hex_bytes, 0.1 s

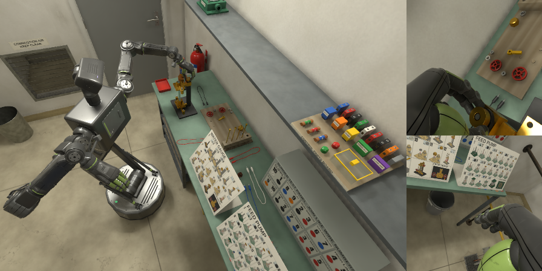R -357 908 421, -1 100 0, 95 0 -30, 96, tips 15 -12 123, 21 106 124, 4 106 125, -13 107 122, -28 104 102. L -67 1006 1279, -1 100 1, -100 -1 6, 20, tips 14 -28 124, 23 -62 125, 6 -62 125, -9 -40 58, -21 -40 53. Base. Camera 2114, 3 80 60, 100 -4 0

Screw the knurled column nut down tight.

8008008008008008000008008008008008008008008008008008008008008008008057FB7FE8087FD836F30800800800800800800800800800800800800800800800800800800
